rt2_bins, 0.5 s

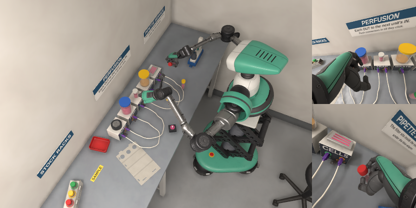R 603 -109 86, 3 8 -100, 98 -19 1, 11, tips 18 29 106, 18 64 107, 6 44 65, -10 42 58, -21 41 52. L 548 336 260, 16 -33 -93, -91 -42 0, 22, tips 16 -21 106, 17 -73 108, 7 -43 74, -10 -41 66, -22 -39 60. Base. Camera 38 1123 1594, 28 -48 -83, -88 -47 -3

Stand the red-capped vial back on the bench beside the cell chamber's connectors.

0 124 162 137 201 114 121 255 128 128 128 128 128 128 128 128 128 128 128 128 128 128 128 128 128 128 128 128 128 196 128 128 128 128 128 128 128 128 128 128 128 128 128 128 128 128 128 128
